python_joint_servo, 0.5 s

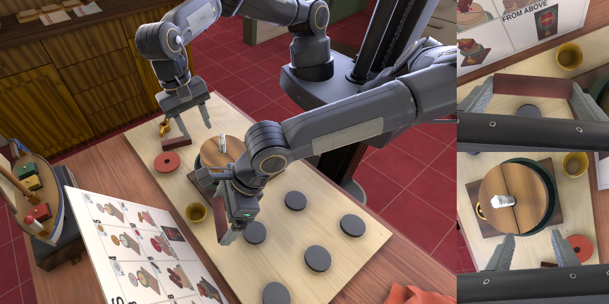R joints -3 66 41 42 138 -91 -52, 613 -34 202, -13 19 -97, 98 -11 -15, 50. L joints 18 58 36 68 125 -49 3, 679 174 127, 35 -16 -92, -42 -91 0, 99. Torso joints 557. Camera 807 416 640, -36 -57 -74, -82 57 -4
right.servo_j([-0.044, 1.159, 0.715, 0.738, 2.411, -1.590, -0.914])
right.gripper.move(0.050)
left.servo_j([0.309, 1.004, 0.632, 1.192, 2.184, -0.861, 0.053])
left.gripper.move(0.099)
torso.move(0.557)

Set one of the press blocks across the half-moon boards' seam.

right.servo_j([0.176, 0.867, 0.669, 1.239, 2.426, -1.205, -0.337])
left.servo_j([0.354, 0.960, 0.890, 1.179, 2.314, -1.133, -0.536])
left.gripper.move(0.089)
